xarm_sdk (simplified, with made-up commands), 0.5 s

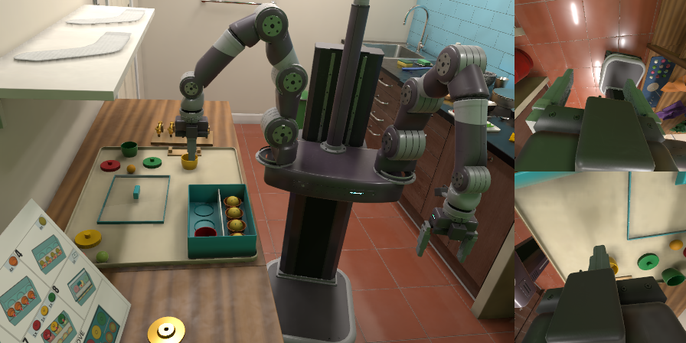R 135 -445 98, 2 0 -100, 27 -96 0, 0. L 351 272 26, 0 0 -100, 0 -100 0, 94. Base. Camera 1191 -152 681, -86 -7 -50, -13 99 8
right.set_servo_cartesian([135.3, -444.7, 97.8, 179.9, -1.0, 15.4])
right.set_gripper_position(0)
left.set_servo_cartesian([350.7, 271.6, 26.4, 179.9, 0.1, 0.0])
left.set_gripper_position(850)
base.move(0.0, 0.0, 0.0)

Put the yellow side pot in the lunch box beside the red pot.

right.set_servo_cartesian([53.5, -475.9, 82.0, 179.8, -0.2, 15.5])
left.set_servo_cartesian([350.8, 271.6, 26.3, 180.0, 0.1, 0.0])
base.move(0.2, -0.2, 0.0)
